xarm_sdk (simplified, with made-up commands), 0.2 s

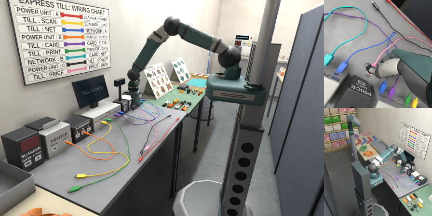R 625 0 860, 60 -17 -78, -75 23 -62, 0, tips 50 45 116, 20 43 118, 5 37 70. Base. Camera 107 1126 1343, 24 -90 -36, -96 -28 5
arm.set_servo_cartesian([625.0, 0.2, 859.9, -141.6, 0.5, -107.0])
arm.set_gripper_position(0)
arm.move_thumb(49.5, 45.2, 115.7)
arm.move_index(19.7, 43.5, 117.9)
arm.move_middle(5.4, 36.6, 70.3)
base.move(0.0, 0.0, 0.0)

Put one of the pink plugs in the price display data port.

arm.set_servo_cartesian([641.3, -1.1, 843.9, -140.6, 0.8, -106.3])
arm.move_thumb(45.8, 47.0, 116.0)
arm.move_index(19.8, 42.0, 117.1)
arm.move_middle(5.2, 36.7, 70.3)
